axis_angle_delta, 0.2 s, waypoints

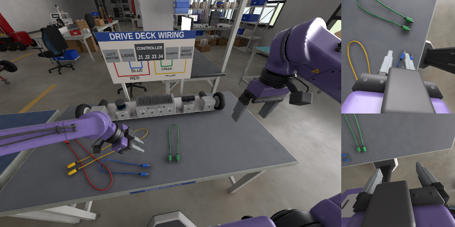R 365 -325 1108, 0 0 -100, 0 -100 0, 94. L 411 79 929, 4 -50 -87, -100 -9 0, 31. Base. Camera 132 -13 1378, 72 -12 -68, -16 -99 0

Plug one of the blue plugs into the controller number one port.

right position: 0.0 0.0 0.0; rotation: -0.95 0.31 -0.04 0.1
left position: -2.3 0.7 -4.5; rotation: -0.33 0.02 -0.94 15.3
base: 0.0 0.0 0.0
